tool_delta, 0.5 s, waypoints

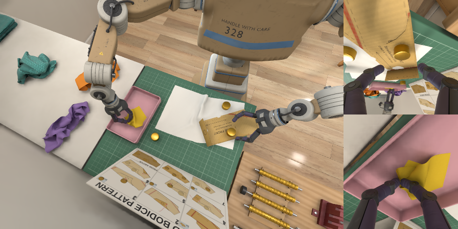R -266 720 238, 8 98 -20, 92 0 40, 0, tips 0 -8 148, 0 6 148. L 227 682 177, -61 79 -3, 4 0 -100, 62, tips 0 40 146, 0 -39 146. Base. Camera 1522, -7 94 34, 100 7 0

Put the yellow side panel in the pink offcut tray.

R503499504500501500531t500482498i500519499 L500500501t500500500i500500500 B500500500
